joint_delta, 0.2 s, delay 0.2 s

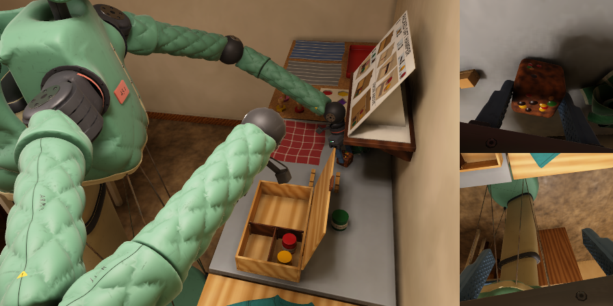R joints 108 80 -108 138 116 -95 -109, 419 -348 499, -41 11 -90, -22 -98 -1, 110. L joints 57 36 -84 70 -108 48 -11, 905 227 39, 24 -24 -94, 72 69 0, 56. Torso joints 934. Base. Camera 451 -941 1129, -2 76 -65, 99 -6 -10

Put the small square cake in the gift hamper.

L499500501499502499498497 B500500500
